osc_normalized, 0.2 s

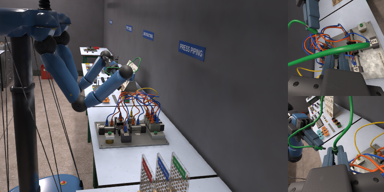R 523 -42 1164, 6 93 -37, 95 -16 -26, 12. L 459 51 1134, 36 -75 -55, -78 9 -62, 12. Base. Camera 448 -1706 1559, 11 95 -29, 99 -10 7

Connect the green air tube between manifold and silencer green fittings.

[0.000, 0.000, 0.000, 0.000, 0.000, 0.000, 1.00, 0.000, 0.002, 0.000, 0.000, 0.000, 0.000, 1.00, 0.035, -0.205, 0.058]
